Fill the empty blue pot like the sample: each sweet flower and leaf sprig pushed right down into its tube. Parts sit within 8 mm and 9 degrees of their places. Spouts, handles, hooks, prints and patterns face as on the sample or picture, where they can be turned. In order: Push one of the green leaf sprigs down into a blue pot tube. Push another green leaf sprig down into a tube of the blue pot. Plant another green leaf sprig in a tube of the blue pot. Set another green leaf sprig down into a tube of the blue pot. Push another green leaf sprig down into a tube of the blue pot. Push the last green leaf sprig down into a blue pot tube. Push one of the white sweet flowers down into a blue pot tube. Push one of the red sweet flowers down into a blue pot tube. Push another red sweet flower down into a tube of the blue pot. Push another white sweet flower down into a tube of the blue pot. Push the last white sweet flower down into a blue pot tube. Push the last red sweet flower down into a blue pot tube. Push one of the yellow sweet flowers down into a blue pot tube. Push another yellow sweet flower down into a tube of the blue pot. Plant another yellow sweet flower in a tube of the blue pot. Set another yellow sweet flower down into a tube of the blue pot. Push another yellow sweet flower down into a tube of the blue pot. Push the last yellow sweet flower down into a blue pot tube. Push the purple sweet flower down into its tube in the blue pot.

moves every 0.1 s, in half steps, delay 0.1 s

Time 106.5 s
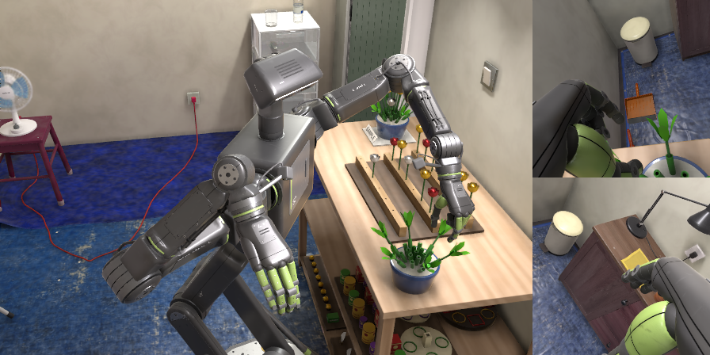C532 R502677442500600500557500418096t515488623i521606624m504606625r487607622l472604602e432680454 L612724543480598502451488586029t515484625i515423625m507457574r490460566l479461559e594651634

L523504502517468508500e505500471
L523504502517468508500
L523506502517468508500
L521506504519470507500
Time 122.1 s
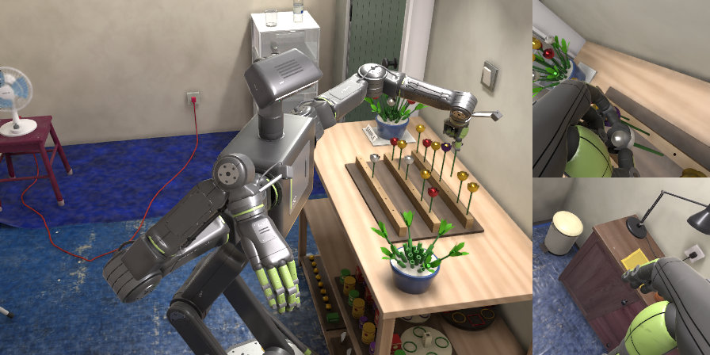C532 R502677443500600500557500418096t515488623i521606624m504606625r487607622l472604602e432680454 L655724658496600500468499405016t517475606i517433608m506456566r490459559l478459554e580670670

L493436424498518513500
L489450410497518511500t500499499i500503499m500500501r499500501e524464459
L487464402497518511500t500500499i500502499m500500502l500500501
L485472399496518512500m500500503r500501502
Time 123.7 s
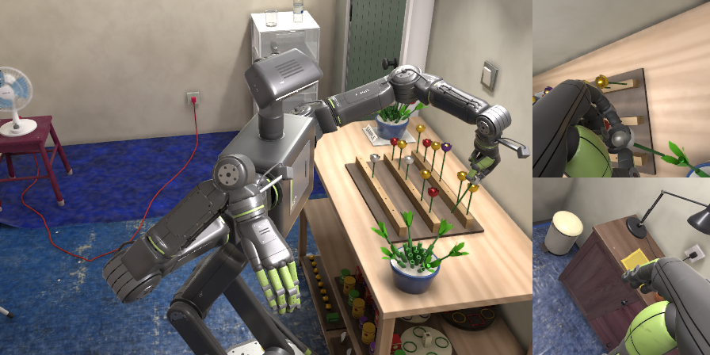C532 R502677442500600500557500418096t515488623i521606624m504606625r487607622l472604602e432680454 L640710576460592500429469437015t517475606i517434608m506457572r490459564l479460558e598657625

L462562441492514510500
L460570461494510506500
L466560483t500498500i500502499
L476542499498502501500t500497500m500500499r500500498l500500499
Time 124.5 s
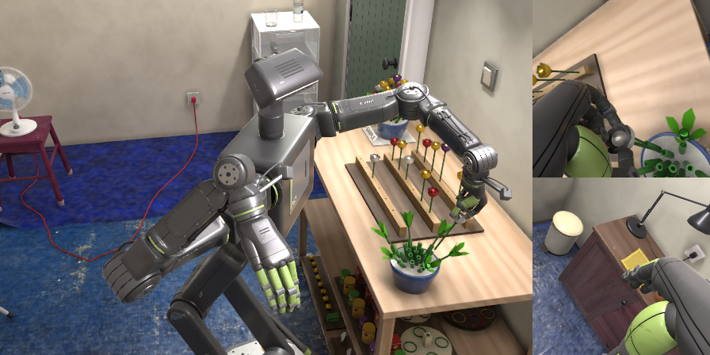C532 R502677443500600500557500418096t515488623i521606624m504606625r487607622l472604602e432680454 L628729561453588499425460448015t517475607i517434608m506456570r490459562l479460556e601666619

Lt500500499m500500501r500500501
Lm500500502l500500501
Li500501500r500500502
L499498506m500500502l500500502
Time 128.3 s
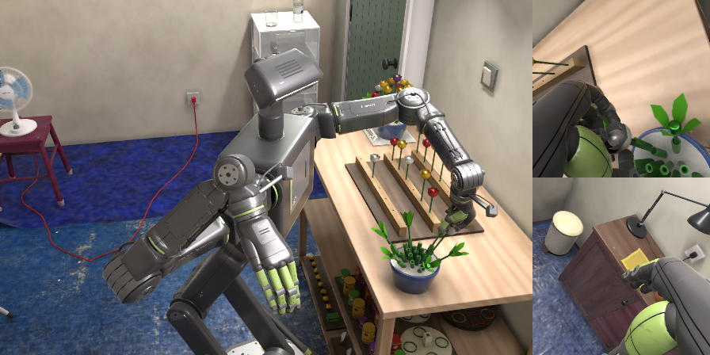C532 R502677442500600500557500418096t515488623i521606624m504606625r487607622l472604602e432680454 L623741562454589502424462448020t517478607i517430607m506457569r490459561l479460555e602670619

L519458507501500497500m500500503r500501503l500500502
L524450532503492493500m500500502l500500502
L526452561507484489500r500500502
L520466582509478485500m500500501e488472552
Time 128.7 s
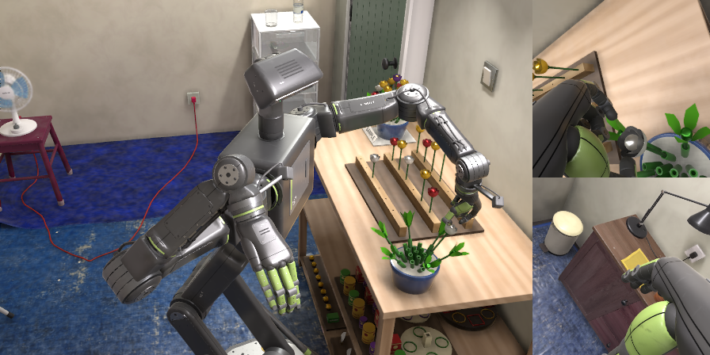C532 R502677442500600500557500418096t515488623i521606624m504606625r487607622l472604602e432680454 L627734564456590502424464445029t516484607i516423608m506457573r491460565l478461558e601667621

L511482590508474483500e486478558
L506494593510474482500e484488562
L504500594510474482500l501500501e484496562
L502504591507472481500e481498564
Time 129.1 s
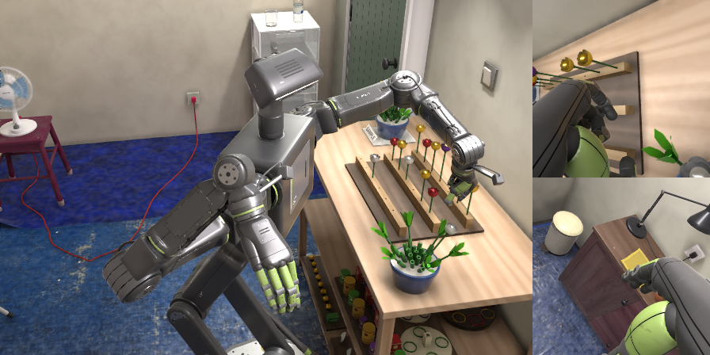C532 R502677443500600500557500418096t515488623i521606624m504606625r487607622l472604602e432680454 L631729583468595501432478430029t516483607i516423608m506457574r491459566l478460559e598662634

L500508592507472481500
L500514592506472482500
L500516592506470482500
L499522590503470482500
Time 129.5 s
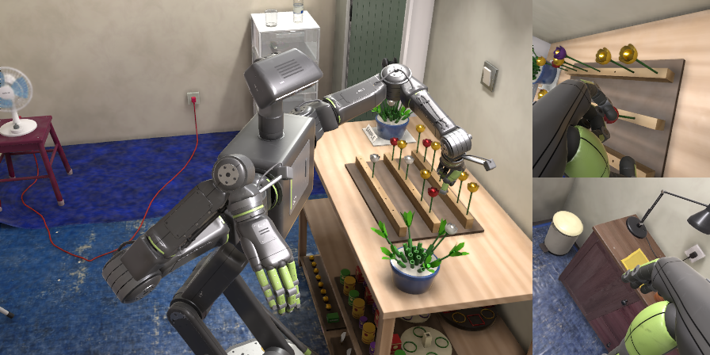C532 R502677443500600500557500418096t515488623i521606624m504606625r487607622l472604602e432680454 L632732605483599500449491415029t516483607i516423608m506457574r491459566l479460560e592665651

L497528586503472482500
L497538582504472483500
L497544572502474485500e480522536
L499544548501484490500e488516522
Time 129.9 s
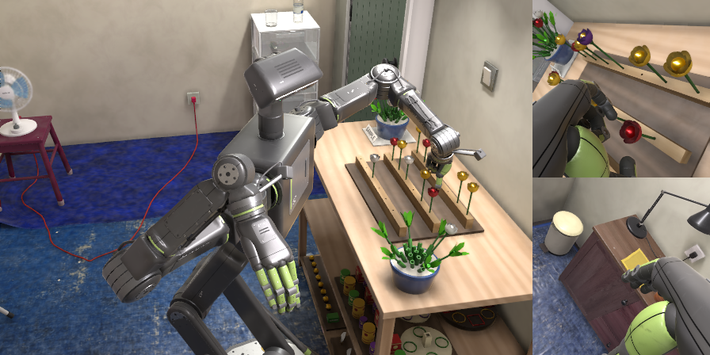C532 R502677443500600500557500418096t515488623i521606624m504606625r487607622l472604602e432680454 L632738622495600500466498406029t516483607i516423608m506457574r491459566l479460560e588669661

L499538524500494496500e495512510
L498522508501498497500e499508503
hold
L499498498500500500500
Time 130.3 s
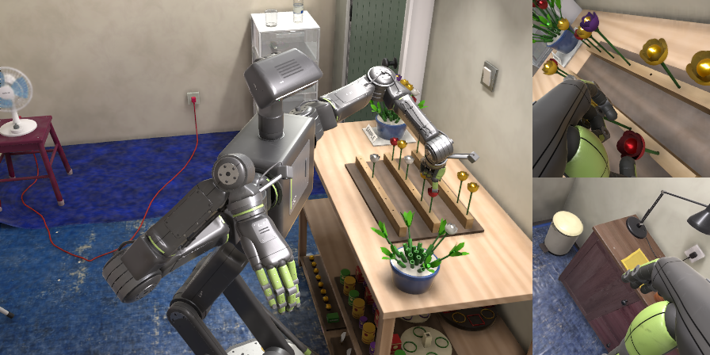C532 R502677443500600500557500418096t515488623i521606624m504606625r487607622l472604602e432680454 L632746629500600500473500404029t516483607i516423608m506457574r491459566l479460560e586672664

L500498500
L500502500
L497514502
L494526501
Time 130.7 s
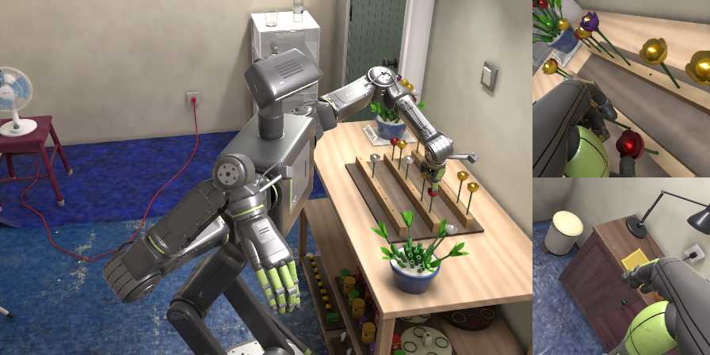C532 R502677443500600500557500418096t515488623i521606624m504606625r487607622l472604602e432680454 L632746628500600500473500404029t516483607i516423608m506457574r491459566l479460560e586672664

L496530500
L498526501
L500516500
hold
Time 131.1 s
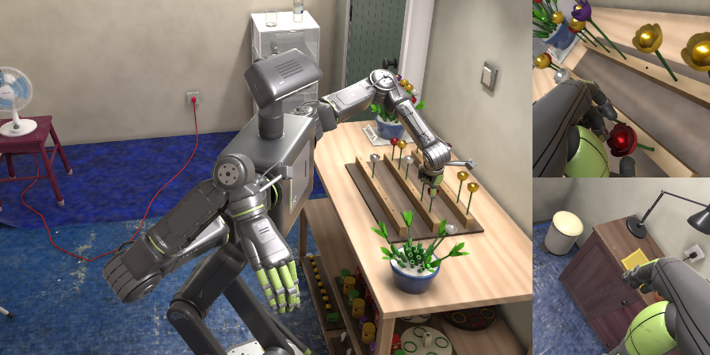C532 R502677443500600500557500418096t515488623i521606624m504606625r487607622l472604602e432680454 L631752628500600500473500404029t516483607i516423608m506457574r491459566l479460560e587674663

hold
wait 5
Lt501495500i501505500
hold
Lt501495500i501505500
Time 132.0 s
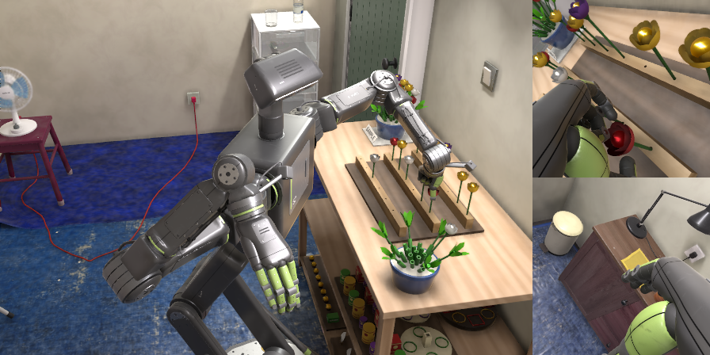C532 R502677443500600500557500418096t515488623i521606624m504606625r487607622l472604602e432680454 L632753628500600500473500404027t516482607i516424608m506457574r491459566l479460560e587674663

Li500505500
Li500504500
Lt500499499i500503500
Lt499502499i500501499
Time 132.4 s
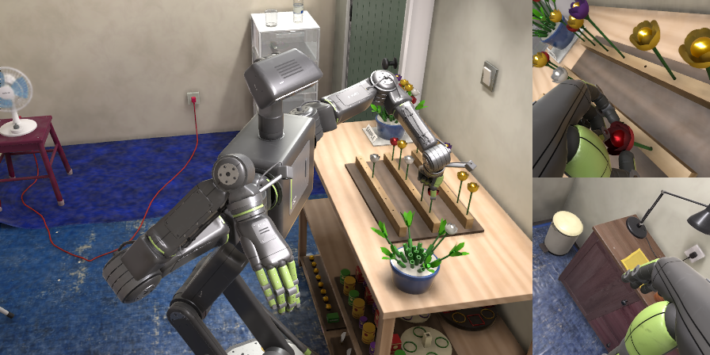C532 R502677443500600500557500418096t515488623i521606624m504606625r487607622l472604602e432680454 L632753628500600500473500404019t517478607i517431608m506457574r491459566l479460560e587674663

Lt499500499i500502499m500500497r499500497l500500498
hold
Lt500497500i500503500m500500497r500500497l500500497
Lm500500497r500500497
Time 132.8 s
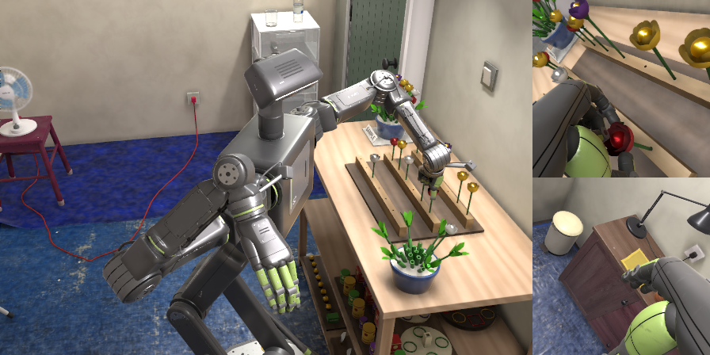C532 R502677443500600500557500418096t515488623i521606624m504606625r487607622l472604602e432680454 L632753628500600500473500404019t516479606i517432607m506457572r490460564l479460558e587674663

Li501503500m500500497l500500498
L500494500t501497499i501504499m500500497r500500497l500500498
L500488500r500499498l500499498
L498476501i500504499m500499498r500499498l500499498
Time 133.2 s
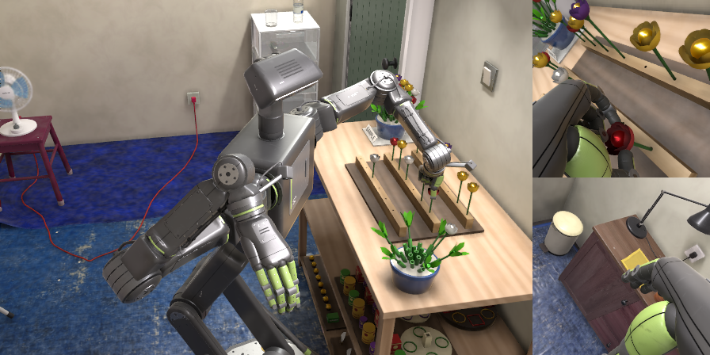C532 R502677443500600500557500418096t515488623i521606624m504606625r487607622l472604602e432680454 L632752628500600500473500404016t517476606i518433608m506457567r490459560l478460555e587674663

L497458499
L499432498
L500410500500502500500
L499398498502508503500
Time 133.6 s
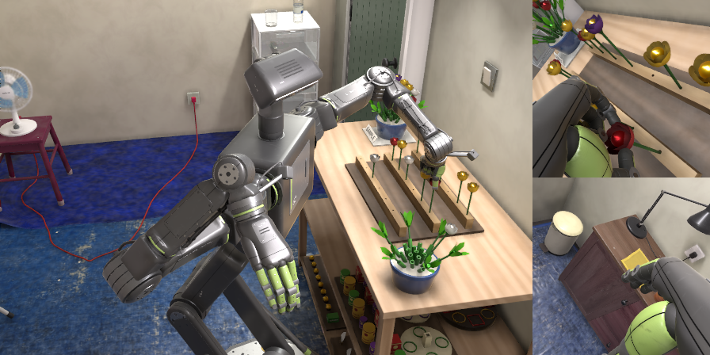C532 R502677443500600500557500418096t515488623i521606624m504606625r487607622l472604602e432680454 L631738628501600500473500404016t517475606i517434608m506456566r490459559l478459554e584670666

L501396497506516506500t499500500
L503396493509522506500m500500501
L505396492510524508500i500502499r500500501l501500501e493458493
L505396490510526508500m500501502r500500502l501501502e494456490
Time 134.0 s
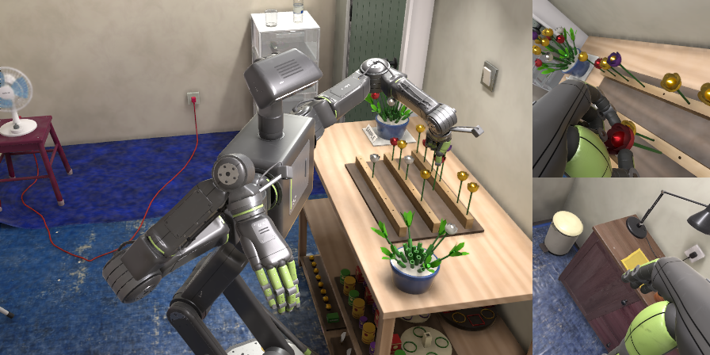C532 R502677443500600500557500418096t515488623i521606624m504606625r487607622l472604602e432680454 L631718627497600505461503408016t517476606i517434608m506456567r490459559l478459554e582666666

L504398483508528509500i500501500m500501502e492448484
L499420461508528509500m500500503r500500502l500501502e501442467
L492456425508526509500m500500502e514440442
L490486403508526509500t500501500e523446423
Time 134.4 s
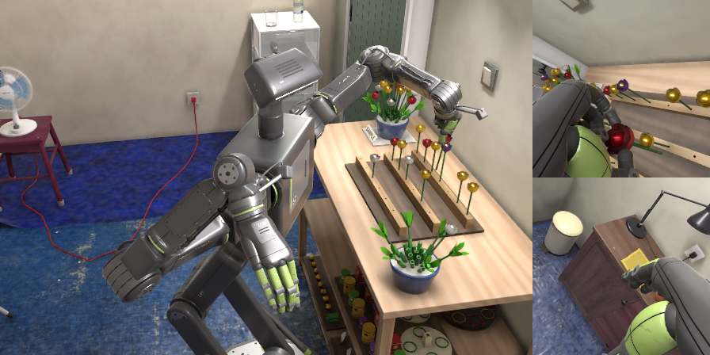C532 R502677443500600500557500418096t515488623i521606624m504606625r487607622l472604602e432680454 L631699621492599512442505419016t517476606i517434608m506456570r490459562l479460556e582654662

L489504394506526510500m500500501r500500501e527462418
L487512395506526510500l500500501e531478417
L487518400505524511500t500498499i500502499e529486414
L487524400503524512500t500497499l501500500e519478409
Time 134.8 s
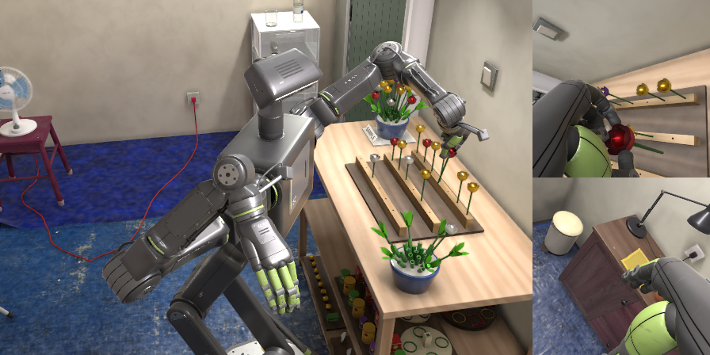C532 R502677442500600500557500418096t515488623i521606624m504606625r487607622l472604602e432680454 L628701595486597521425504434016t517477606i517435608m506456571r490459563l478461557e589644639

L487526402506526513500i500503499m500500499r500500499l501500499e515484406
L486526401506526513500e517500410
L486530401503524512500t500499500i500502499e516512412
L485534403503524512500t500501500e513518414
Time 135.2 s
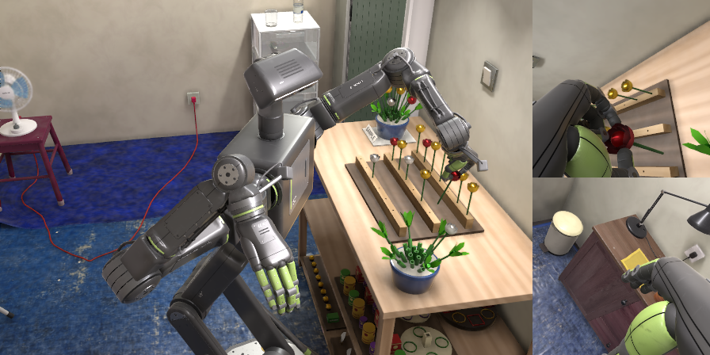C532 R502677442500600500557500418096t515488623i521606624m504606625r487607622l472604602e432680454 L625706575482594528415499447015t517475606i517435608m506456570r490459562l479461556e592643624

L486536405504524514500m500500501r500500501e510524414
L485540408502524515500i500501500l500500501e506528414
L484544409502524515500m500500502
L481548413501522513500t500499500
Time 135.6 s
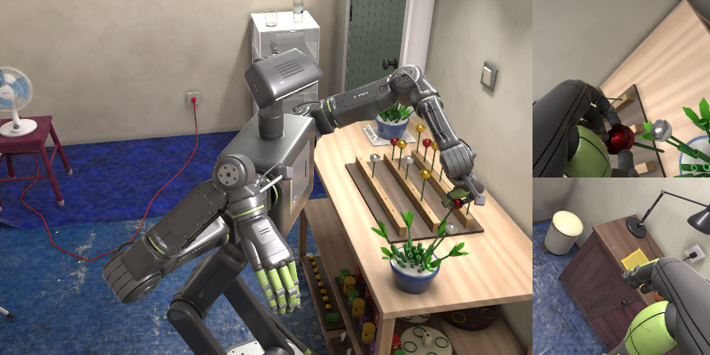C532 R502677442500600500557500418096t515488623i521606624m504606625r487607622l472604602e432680454 L622716552477591535407489465016t517476606i517435608m506456571r490459563l479461557e594650599

L479554421500520512500
L480554442501514509500
L483546473500508504500r500500501
L488532496
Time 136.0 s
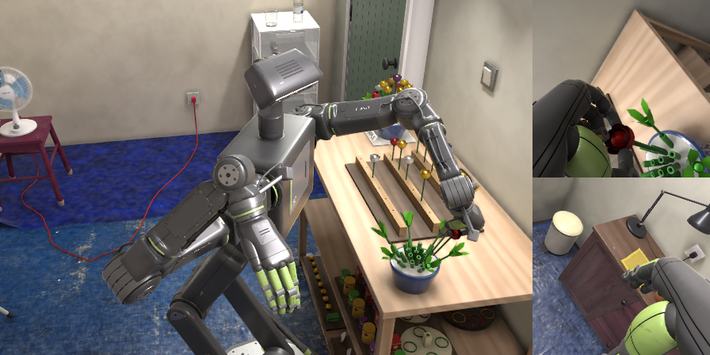C532 R502677442500600500557500418096t515488623i521606624m504606625r487607622l472604602e432680454 L618726538474588539405483475015t517476607i517435608m506456572r490459563l479461557e594657588

Ll500500501
L498500504
Lm500500501
Lr500500501
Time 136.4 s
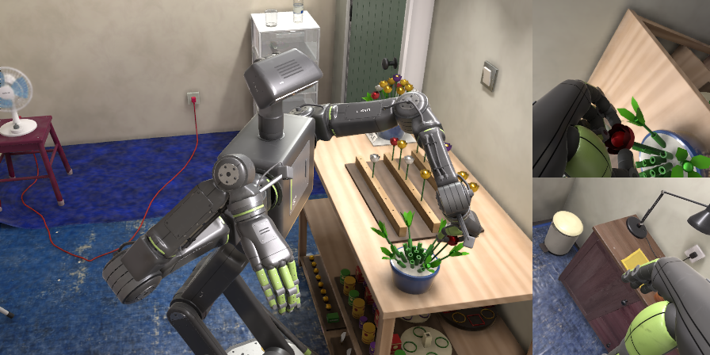C532 R502677443500600500557500418096t515488623i521606624m504606625r487607622l472604602e432680454 L617730538475589539404483476015t517476607i517435608m506456572r490459564l479461558e594660587

L499498503
L500500507503500501500
L499502510506500501500
L496504509
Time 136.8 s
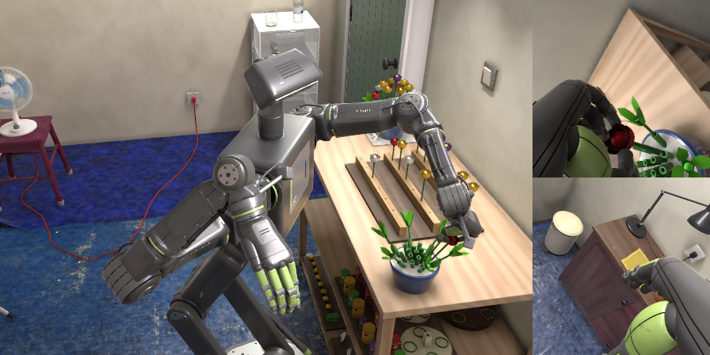C532 R502677442500600500557500418096t515488623i521606624m504606625r487607622l472604602e432680454 L617730539474588541405483475015t517476607i517434608m506457572r490459565l479461558e594660587

L495506508
L495510508
L497508507
Lm500500501
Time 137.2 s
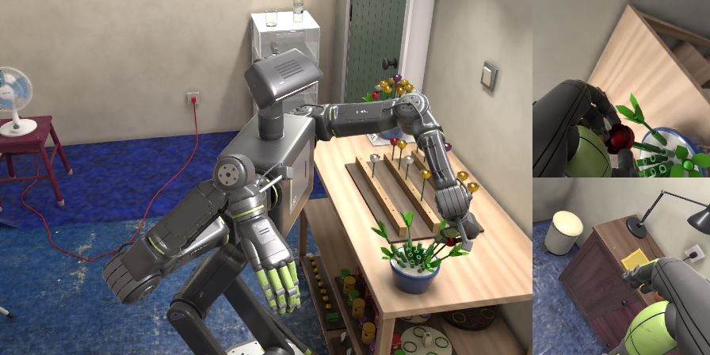C532 R502677442500600500557500418096t515488623i521606624m504606625r487607622l472604602e432680454 L616732540474587541405483475015t517476607i517434608m506457572r490459565l479461558e594661587

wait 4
L498498504
hold
L498498504
hold
hold
L497504507i500502499
L495510508t500498499i500503499m500500498r500500499l500500499
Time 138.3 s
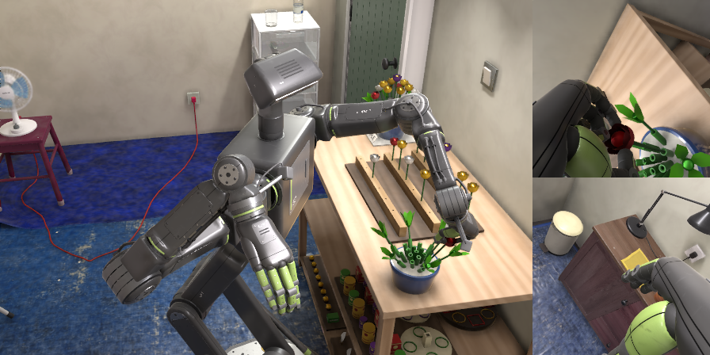C532 R502677442500600500557500418096t515488623i521606624m504606625r487607622l472604602e432680454 L616732540474587541405483475015t517476607i517434608m506457573r490459565l479461558e595661587

L495516510m500500497r500500498l500500498
L494520513m500500497r499500497
L491524515t500498500i500502500m500500498l501499498
L491526515r500500498
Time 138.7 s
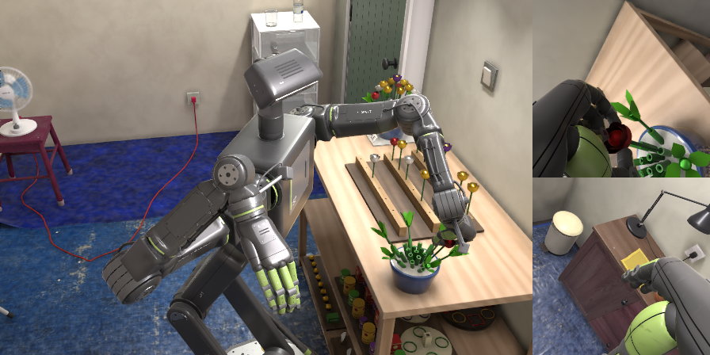C532 R502677442500600500557500418096t515488623i521606624m504606625r487607622l472604602e432680454 L615735542474587541405483475013t517474606i518436607m506456570r490459563l478461557e595662588

L491528515m500500499
L490526514
L493516511
L497508507
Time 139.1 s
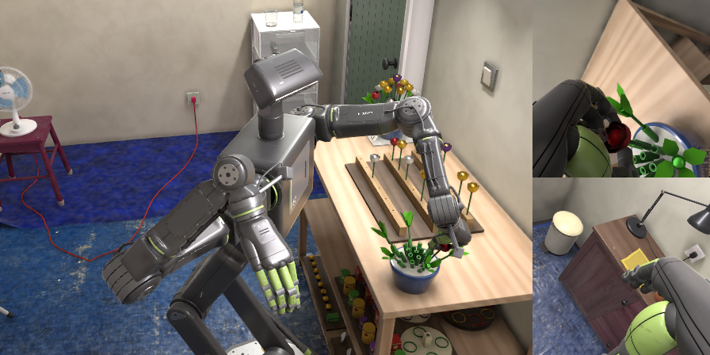C532 R502677442500600500557500418096t515488623i521606624m504606625r487607622l472604602e432680454 L614740544474587541405483475012t517474606i518436608m506456567r490459561l479460555e597665590

hold
hold
L498500504
L499498503t500500499i500501500
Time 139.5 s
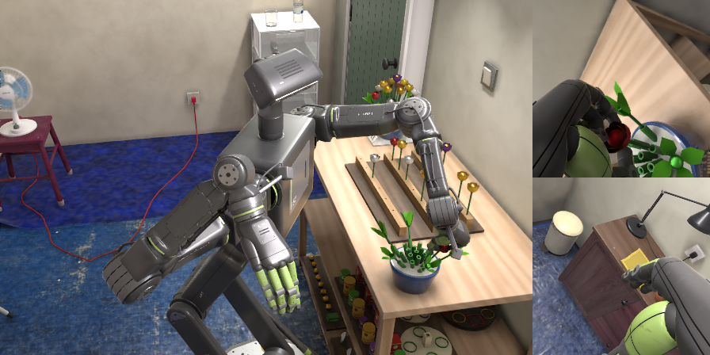C532 R502677442500600500557500418096t515488623i521606624m504606625r487607622l472604602e432680454 L614741544474587541405483475012t517473606i518436608m506456567r490459561l479460555e597665590

L499496503t500501500i500499500
L499496503t500504501i500497500
L501494502t499506502i499495500
L502490499t498511501i498487500m500500502r500500502l500500502
